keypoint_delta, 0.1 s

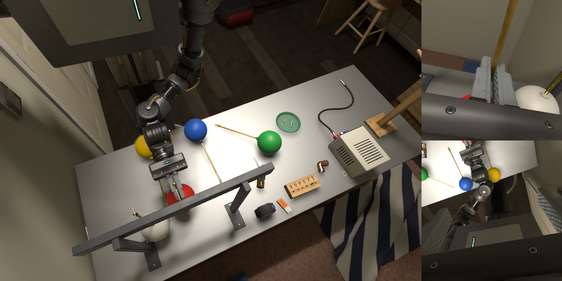R -217 142 240, 0 100 0, -96 0 -29, 110. L -81 709 163, 40 19 -90, -91 0 -40, 5. Camera 915, 2 90 44, 100 -2 0

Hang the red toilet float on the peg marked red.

R500500500 L501500498502500502494500498
